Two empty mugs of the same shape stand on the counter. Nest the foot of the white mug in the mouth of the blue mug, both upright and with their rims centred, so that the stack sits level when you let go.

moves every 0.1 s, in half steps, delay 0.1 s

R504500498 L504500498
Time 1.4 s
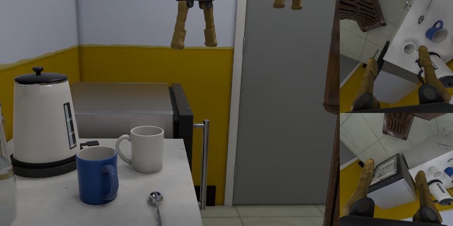C516 R581494492500600500430500428100e641429537 L511517435501600501430501429100e574416443

L495506498500496500500
L483516502500488500500
L467534505500478500500
L451550508500470500500
L443564510500464500500
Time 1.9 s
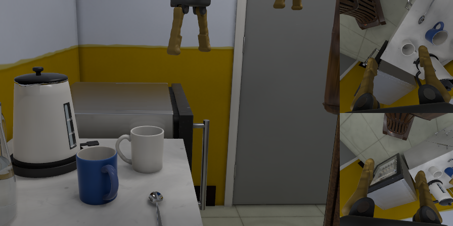C516 R581494492500600500430500428100e641429537 L506523436501600500438501421100e567420445

L439570512501462502500
L441572511499460503500
L443574510499460503500e418592542
L447576510501460502500e424596540
L449580509501460502500
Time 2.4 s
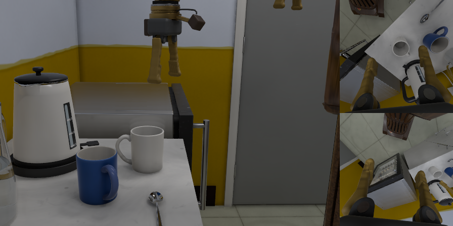C516 R581494492500600500430500428100e641429537 L493539439501600500465500407100e551433451

L457582508501460502500
L465582506501460502500
L477572502501468502500
L487558502501478502500
L496536500
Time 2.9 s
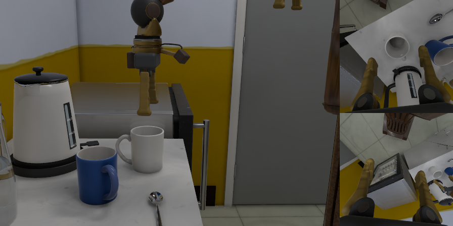C516 R581494492500600500430500428100e641429537 L485556441501600500490500400100e540447453

L501516497
L503502496501498502500
hold
hold
hold
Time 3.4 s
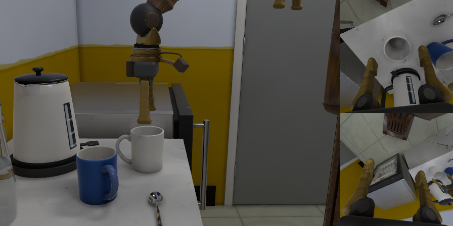C516 R581494492500600500430500428100e641429537 L485558441500600500493500400100e539449453

hold
L505498496
L505496496
hold
hold
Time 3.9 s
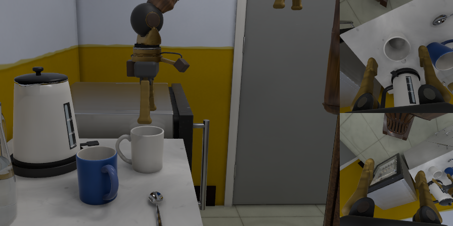C516 R581494492500600500430500428100e641429537 L485558441500600500492500400100e539448453

hold
L502516495
L502536495
L501562493e472572516
L500578496e469584515
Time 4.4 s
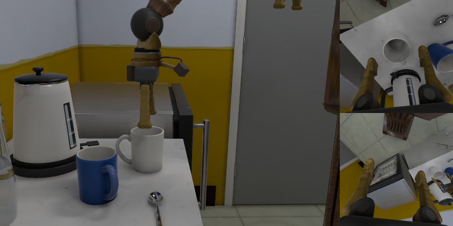C516 R581494492500600500430500428100e641429537 L485563441501600500492500400100e537452453

L502576495499500503500
L503562496
L503542496
L503528496
L503514496
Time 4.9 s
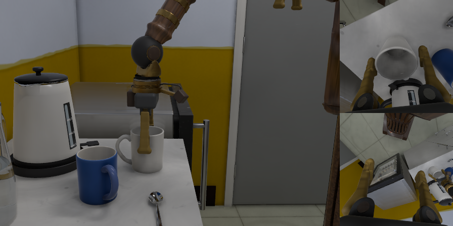C516 R581494492500600500430500428100e641429537 L485577441500600500492500400100e532461453

hold
L503500496
L503498496500500500460
L503498496500500500460
L503498496500500500460
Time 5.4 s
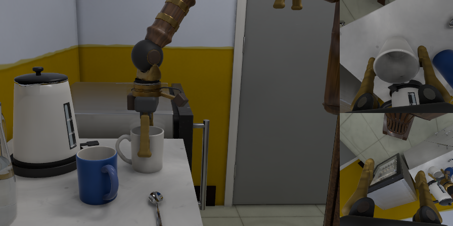C516 R581494492500600500430500428100e641429537 L485578441500600500492500400092e532462453

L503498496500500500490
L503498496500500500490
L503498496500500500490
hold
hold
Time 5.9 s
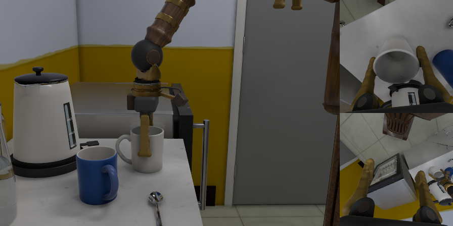C516 R581494492500600500430500428100e641429537 L485577441500600499492499400091e532462453

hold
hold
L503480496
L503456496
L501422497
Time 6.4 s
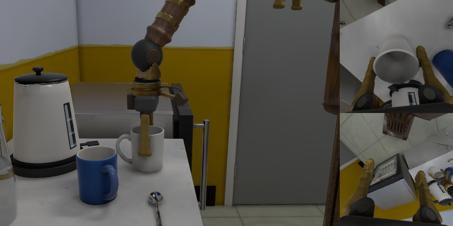C516 R580494492500600500430500428100e641429537 L485575441500600499492499400091e533460453

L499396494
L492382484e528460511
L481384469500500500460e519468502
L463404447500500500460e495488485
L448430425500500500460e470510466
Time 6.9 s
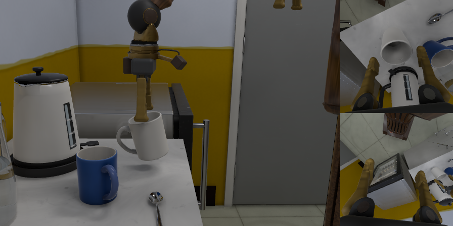C516 R581494492500600500430500428100e641429537 L481552437499600500492500400092e539446451

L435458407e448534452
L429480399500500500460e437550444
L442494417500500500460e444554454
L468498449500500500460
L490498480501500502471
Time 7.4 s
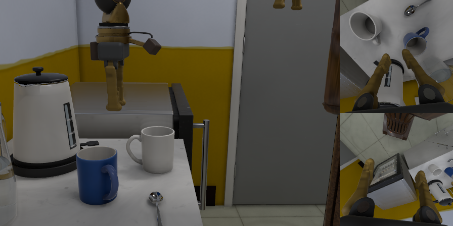C516 R580494492500600500430500428100e641429537 L468547419501600500492500400013e530449439

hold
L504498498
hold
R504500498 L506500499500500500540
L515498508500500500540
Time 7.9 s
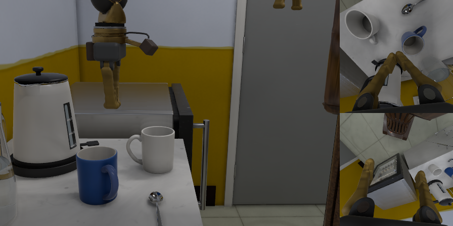C516 R581494492500600500430500428100e641429537 L468547419500600500492500400003e530449439

L528498520500500500540
L545500538500500500540
L565504555500500500540
L577510567500500500540
L584516572500500500529e543504570
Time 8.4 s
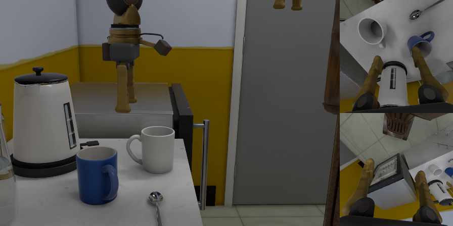C516 R581494492500600500430500428100e641429537 L478548428500600500492500400091e536444445

L580528568e535518567
L568540558e524530559
L548546539
L528542522
L514528506
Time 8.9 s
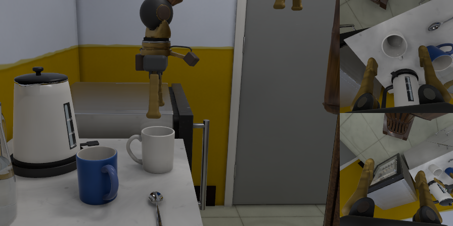C516 R581494492500600500430500428100e641429537 L491556440500600500492500400100e542445454

hold
hold
hold
L501516497501500502500
L499536498
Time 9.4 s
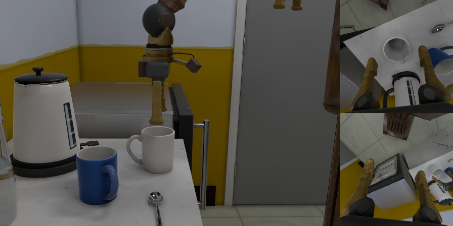C516 R581494492500600500430500428100e641429537 L491559440500600500492500400100e541446454

L500562496
L500576496
L502574495e468576511
L501560497e476570514
L503542496e484562517
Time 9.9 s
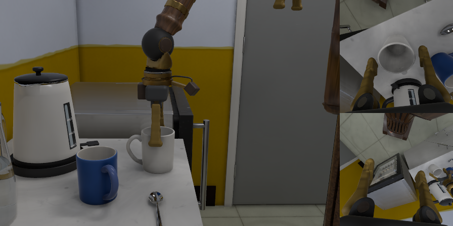C516 R581494492500600500430500428100e641429537 L491574440500600500492500400100e535455452

L503526496
L503514496
hold
L503500496
L503498496501498502460
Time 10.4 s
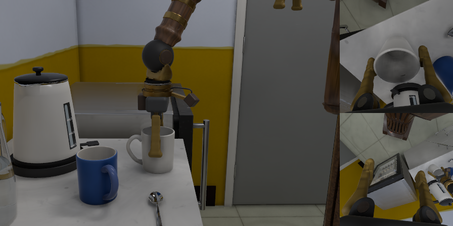C516 R581494492500600500430500428100e641429537 L491577440500600500492500400100e533458452

L503498496501498502460
L503498496501500502460
L503498496500500500490
L503498496500500500490
L503498496500500500490
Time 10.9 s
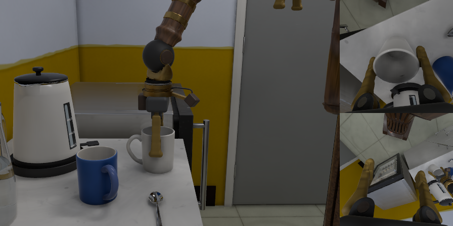C516 R581494492500600500430500428100e641429537 L491577440500600500492500400091e533458452

hold
hold
hold
hold
L503478496
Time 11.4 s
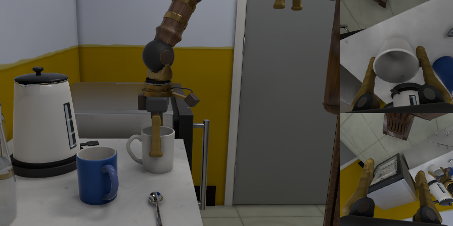C516 R581494492500600500430500428100e641429537 L491577440500600500492500400091e533458452

L502454495
L496420493501500502500
L494394487
L481382476e530464512
L468384462e520476504
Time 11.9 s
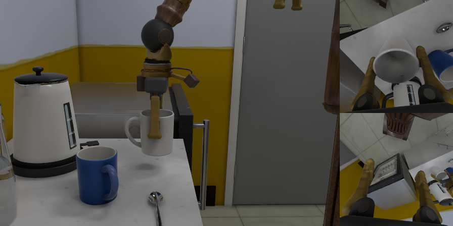C516 R581494492500600500430500428100e641429537 L490561439500600500492500400091e539447452

L448404443e491498486
L431428427e467516469
L419458412e443540457
L414480406e432556447
L415494408e428570444
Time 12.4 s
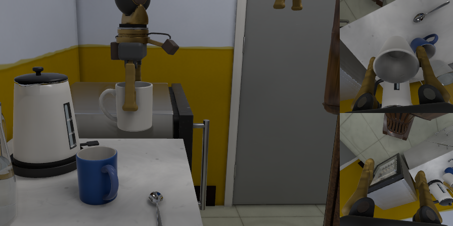C516 R581494492500600500430500428100e641429537 L474547424500600500492500400091e534446443

L422500413
L440504431
L459508453
L481506476
L495502489
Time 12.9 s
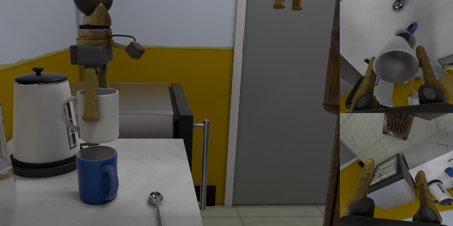C516 R581494492500600500430500428100e641429537 L461549411500600500492500400091e525454432

hold
hold
L505498487
L506502477
L507508468
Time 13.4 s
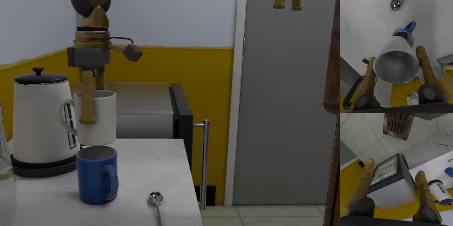C516 R581494492500600500430500428100e641429537 L461549409500600500492500400091e524454431

L506512471
L505514478
L504512489
L503510496
L504508498
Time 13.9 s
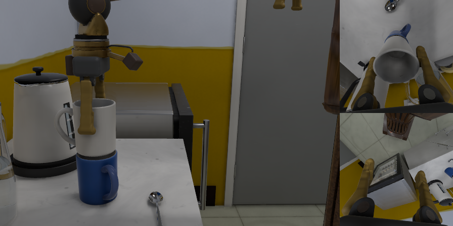C516 R581494492500600500430500428100e641429537 L461553405500600500492500400091e522456428

L504508498
L504508498
L504504498
L504500498
hold
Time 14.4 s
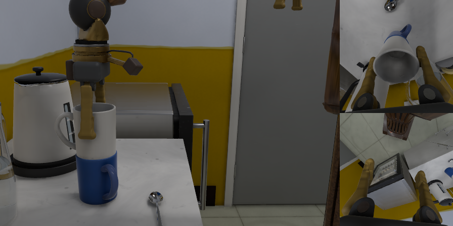C516 R581494492500600500430500428100e641429537 L461554405500600500492500400091e522457428

hold
L504502498500500500510
hold
hold
hold
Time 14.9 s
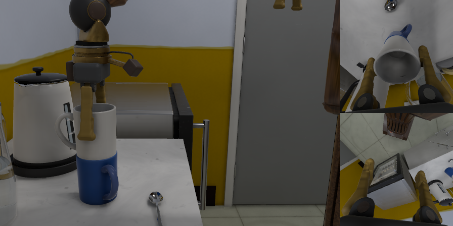C516 R581494492500600500430500428100e641429537 L461555405500600500492500400100e522457428

L503490496
L503478496
L504460498
L504442498e506498517
L504424498e509490518
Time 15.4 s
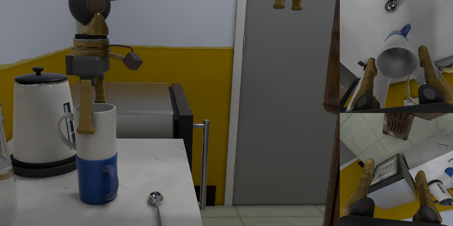C516 R581494492500600500430500428100e641429537 L461550405500600500492500400100e523454428

L503406496e512482516
L504398498e515478513
L505400497e513482509
L505414497e509490509
L503436496e502502508
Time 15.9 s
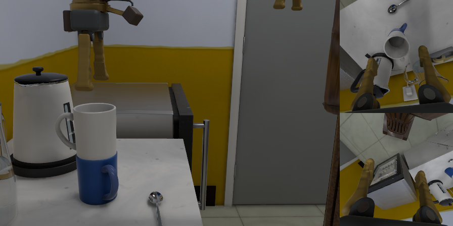C516 R581494492500600500430500428100e641429537 L461529405499600500492500400100e529444429

L503460496
hold
hold
L504498498
L504498498
